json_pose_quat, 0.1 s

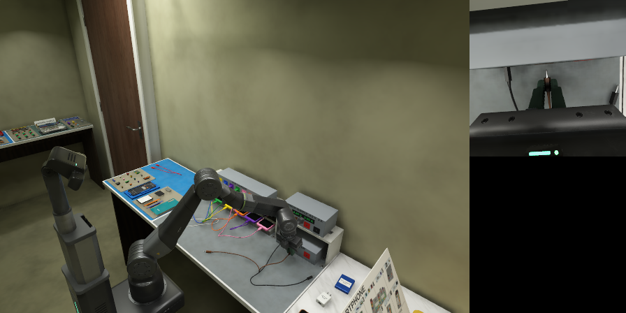R 596 -382 40, 29 0 -96, 0 -100 0, 10. Base. Camera -331 -908 1013, 65 63 -43, 70 -72 1
{"arm": {"position": [0.596, -0.382, 0.040], "rotation": [0.000, -0.989, 0.002, -0.147], "gripper": 0.010}, "base": [0.000, 0.000, 0.000]}

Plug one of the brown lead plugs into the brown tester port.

{"arm": {"position": [0.599, -0.380, 0.040], "gripper": 0.000}}
